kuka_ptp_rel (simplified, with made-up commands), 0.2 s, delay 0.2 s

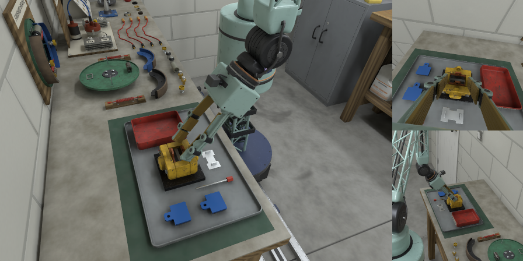R joints 29 48 131 -117 38 -2, 524 -484 103, 0 -63 -78, -100 0 0, 67. Torso joints 252. Base. Camera 1028 -633 637, -69 25 -68, 34 94 1

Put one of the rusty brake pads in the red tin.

PTP_REL {A1 0.00, A2 0.01, A3 -0.04, A4 0.05, A5 0.01, A6 -0.02}
GRIP(26.9)
